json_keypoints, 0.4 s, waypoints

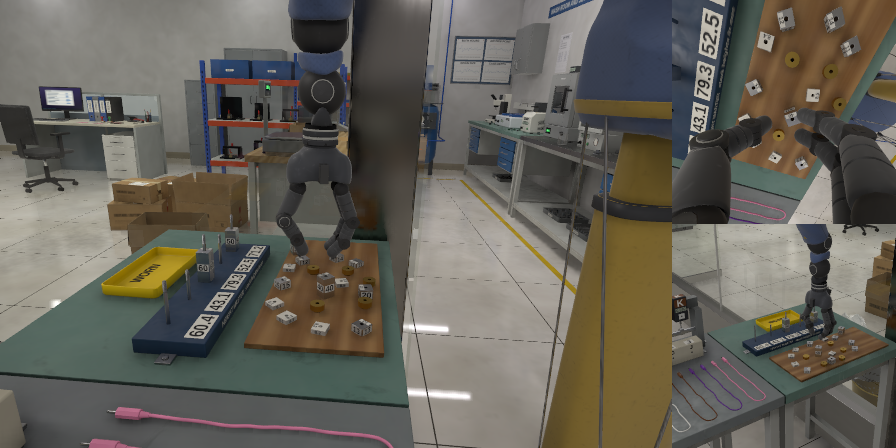R -68 -779 109, -1 -1 -100, -9 100 -1, 31, tips 0 -27 177, 15 26 178, -15 26 178. Base. Camera 629 -837 373, -94 12 -31, 12 99 3
{"arm": {"points": [-67.7, -778.0, 228.5, -66.1, -804.7, 108.8, -70.6, -754.3, 108.2], "thumb": [0.0, -27.3, 177.0], "index": [15.2, 25.9, 177.9], "middle": [-15.2, 25.7, 178.0]}, "base": [0.0, 0.0, 0.000]}

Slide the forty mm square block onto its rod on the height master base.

{"arm": {"points": [-51.3, -763.0, 217.3, -47.4, -788.6, 97.4, -55.0, -738.3, 97.2], "thumb": [0.0, -27.4, 176.5], "index": [15.2, 25.6, 177.8], "middle": [-15.2, 26.1, 178.2]}, "base": [0.1, 0.1, 0.001]}
